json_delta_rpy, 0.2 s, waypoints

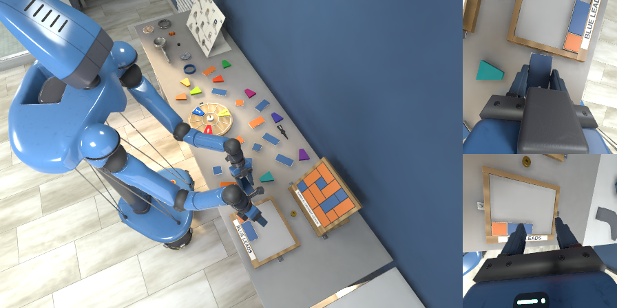R 635 -388 1008, 47 -15 -87, 57 -70 43, 59. L 599 -188 914, 28 -49 -83, -88 -47 -2, 46. Base. Camera 533 -763 2178, 0 51 -86, 100 -3 -2

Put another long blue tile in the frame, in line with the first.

{"right": {"position": {"x": 0.2, "y": -0.4, "z": 0.2}}, "left": {"position": {"x": 0.0, "y": 0.1, "z": 0.3}, "rotation": {"roll": -0.1, "pitch": 0.1, "yaw": 1.0}, "grip": 0.38}, "base": {"forward": 13.5, "left": -47.2, "turn_left": -1.0}}
